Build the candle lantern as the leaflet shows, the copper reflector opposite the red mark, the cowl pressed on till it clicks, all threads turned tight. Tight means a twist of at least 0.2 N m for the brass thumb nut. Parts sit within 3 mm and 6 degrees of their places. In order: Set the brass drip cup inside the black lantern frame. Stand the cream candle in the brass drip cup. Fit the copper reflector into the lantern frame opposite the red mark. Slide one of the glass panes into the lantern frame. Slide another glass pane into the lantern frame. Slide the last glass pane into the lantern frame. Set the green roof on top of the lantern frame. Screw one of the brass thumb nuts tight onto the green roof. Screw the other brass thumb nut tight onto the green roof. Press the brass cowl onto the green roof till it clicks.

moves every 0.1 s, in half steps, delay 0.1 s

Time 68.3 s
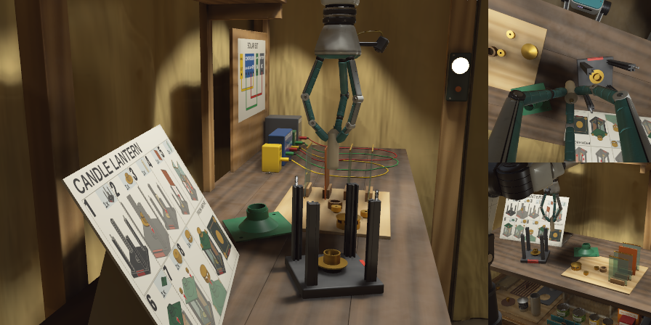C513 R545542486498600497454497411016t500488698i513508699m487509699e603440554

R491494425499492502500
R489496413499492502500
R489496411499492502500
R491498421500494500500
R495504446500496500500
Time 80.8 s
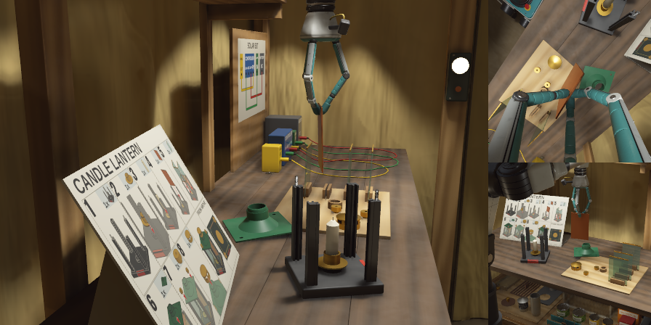C513 R543533522501600500400501507000t500494698i504503698m497503699e617435568

R473456376500490500500e444484427
R471456375499490502500e445482421
R471456375499490502500e451484421
R474458379499490502500e453486418
R475462386499490502500
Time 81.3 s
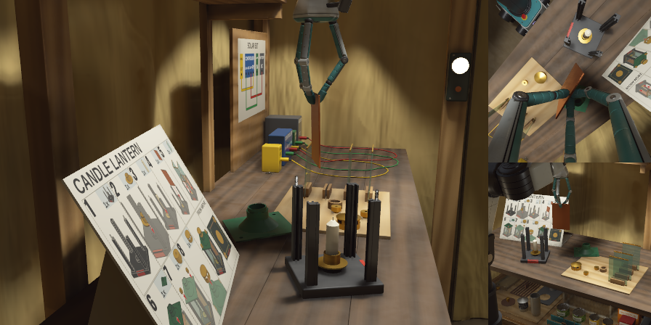C513 R536524495501600500400501499000t500494698i504503698m497503699e605431552

R478470398499490502500
R481478414499492502500
R485486424500494500500
R483492419499492502500e472504433
R480498411499492502500
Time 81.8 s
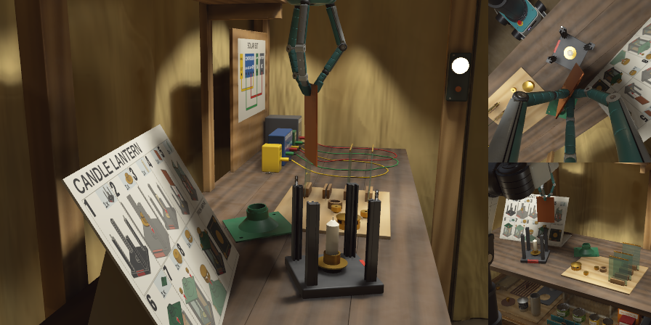C513 R531519474500600500400500492000t500494698i504503698m497503699e597430536

R483520419499492502500
R487540439
R494548466
R498538486
R502522496
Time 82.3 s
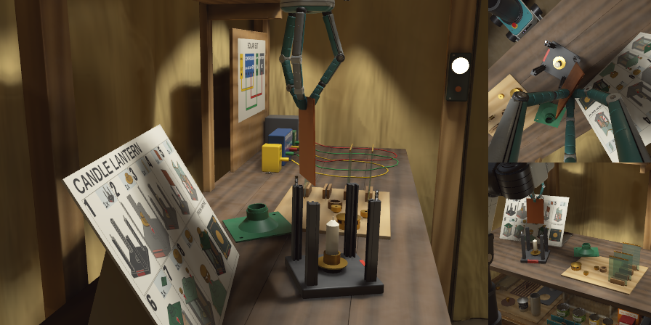C513 R527525459500600500401500488000t500494698i504503698m497503699e592434523

hold
hold
hold
hold
hold
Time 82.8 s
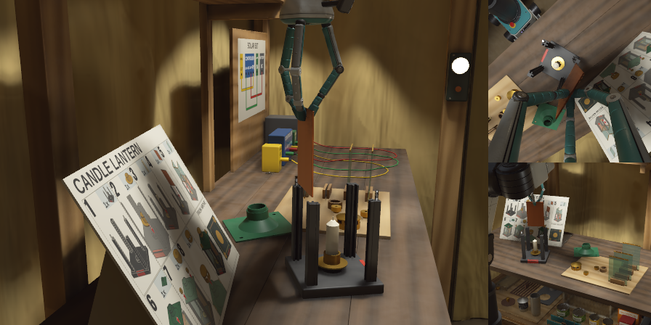C513 R527528459500600499401500488000t500494698i504503698m497503699e591436523

R504496497
R504498497
hold
hold
hold
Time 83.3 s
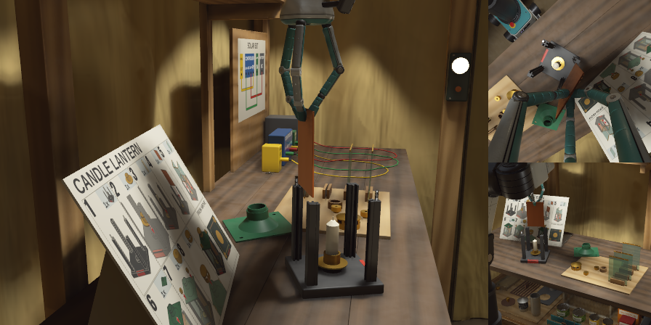C513 R527528459500600499401500488000t500494698i504503698m497503699e591436523

R502496496502500501500
R504496497
R504496497503500504500
hold
R503496499501502503500
hold
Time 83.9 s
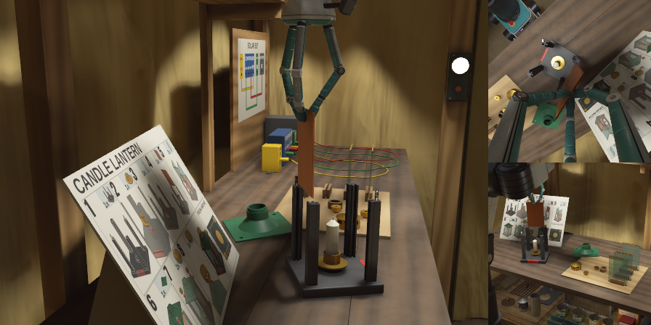C513 R527528459499600500401499488000t500494698i504503698m497503699e591436523

hold
hold
R502496496
R500498496
R500502496
R500504496
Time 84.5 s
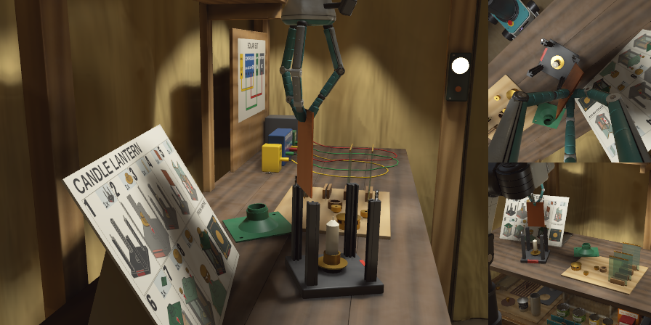C513 R527529459498600501401498489000t500494698i504503698m497503699e591436523

R501506498
R501508498
R503508499e499504497
R504508497e499504497
R502504496e499504497
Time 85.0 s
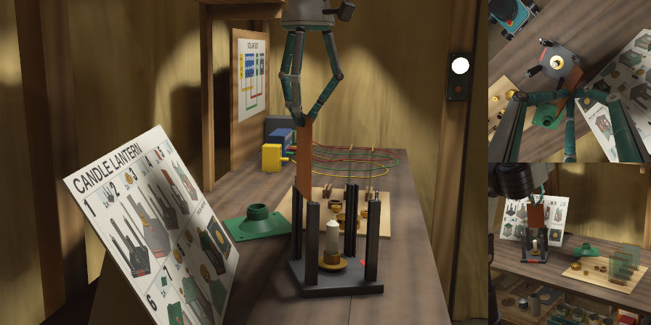C513 R527531459498600501401498489000t500494698i504503698m497503699e591437523

Re499502497
R502498496
hold
hold
R503508499499500502500
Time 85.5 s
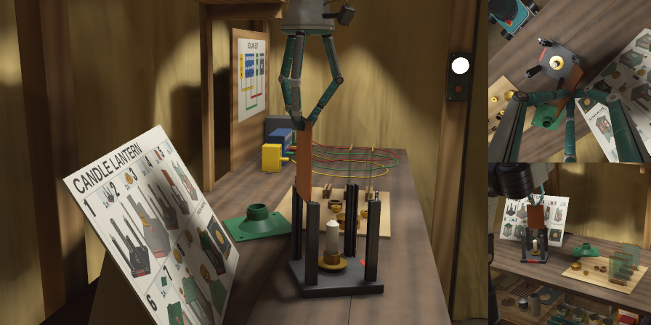C513 R527532459498600501401498489000t500494698i504503698m497503699e591437522

R504524500
R506550501499500502500
R504570500499500502500
R505588498e491548496
R504596497e491554491
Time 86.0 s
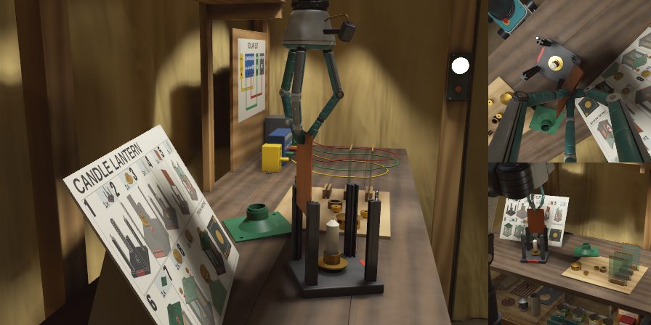C513 R527540459497600500401497489000t500494698i504503698m497503699e590441524

R504596497e492556489
R503588499e492556489
R503568499e495542491
R501546498
R504530497
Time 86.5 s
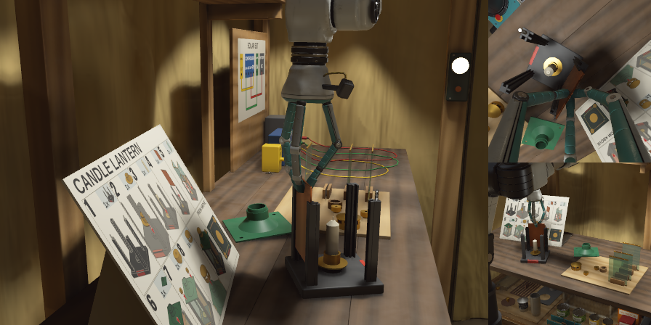C513 R527560459497600500401497489000t500494698i504503699m497503699e588452521

R504522497t500521491i473484486m526484485
Rt500507497i491494496m509494496
Rt500499500i501500500m499500500
Rt500499500i501500500m499500500
Rt500499500i501501500m499501500
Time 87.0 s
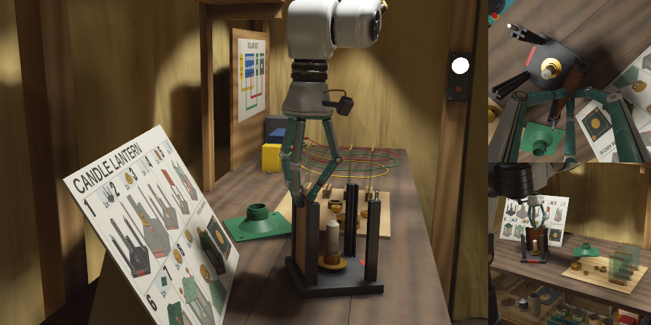C513 R527565459497600500401497489002t500491699i506504699m496504699e588455521

Rt500499500i501501500m499501500
Rt500495500i505502500m494503500
Rt500492500i507503500m490504499
Rt500494501m491503500
Rt500498501m496501500
hold
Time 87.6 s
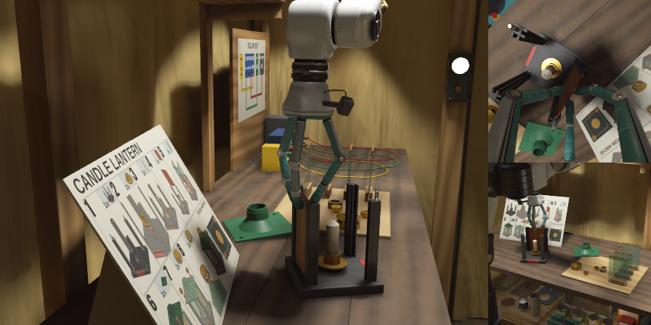C513 R527565459497600500401497489020t500483699i513508699m485509699e588455521

Ri501500500
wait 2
R501486498
R501472498
R501446498
R504426502
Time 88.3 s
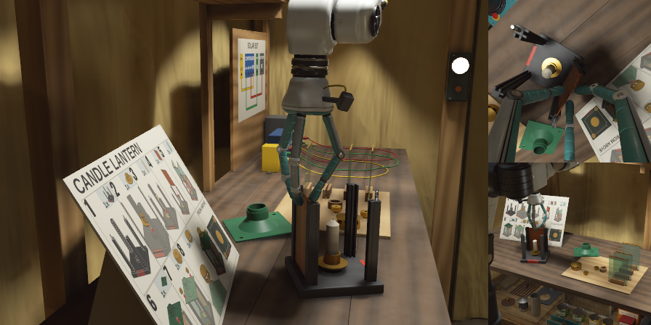C513 R527563459497600500401497489020t500484700i514508699m486509699e588454521

R507422512e509452522
R515432525500502500500
R519454540500504500500
R522476551500506500500
R529492569501506498500
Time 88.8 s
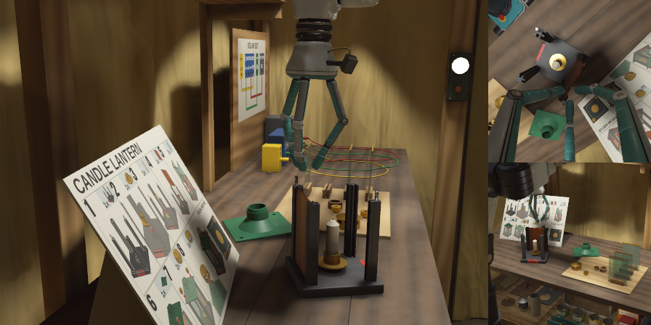C513 R529549465496600500401496490020t500484700i514508699m486509699e590445527

R534496583501508498500e528486571
R537498589500508500500e535484579
R538502591500508500500e538488578
R541506599500508500500e542494580
R543508609501510498500e552494587
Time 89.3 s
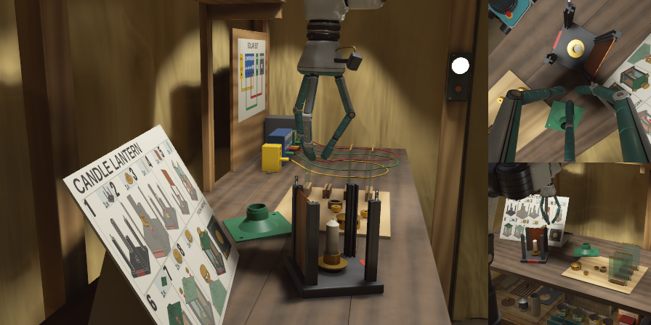C513 R536549483496600500400496496020t500484700i514508699m486509699e597441543

R548510618501512498500e559496590
R550508619501512498500
R550508619500512500500
R550508619500512500500
R551510620501512498500e576506578
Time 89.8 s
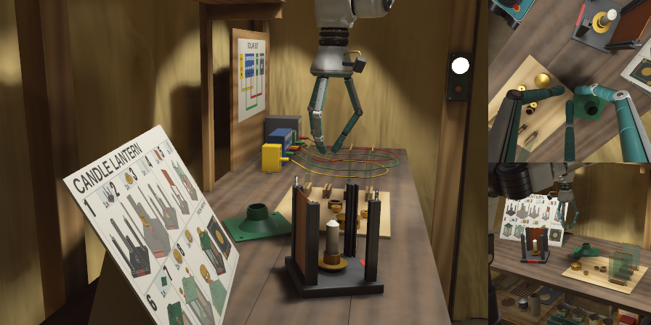C513 R546551509496600500400497504020t500484700i514508699m486509699e610440563

R550510619503510499500e576502569
R550510619503510499500e580518569
R548508618502510501500e588532571
R549510621501512498500
R549508621500512500500
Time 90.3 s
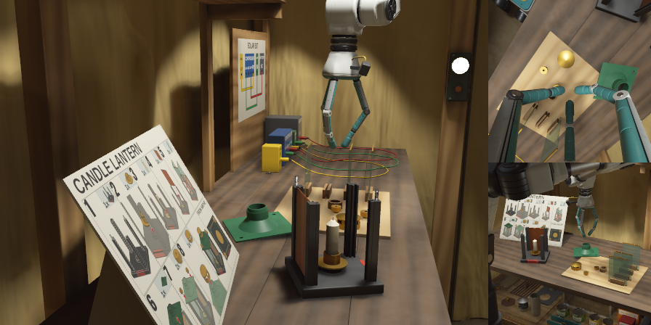C513 R556554536497600500401497512020t500484700i514508699m486509699e628443580

R549508621501512498500e592532553
R550510619500510500500e590540548
R549510621503510499500e588532540
R549508621503512499500e580524532
R546508613502512501500e575514525
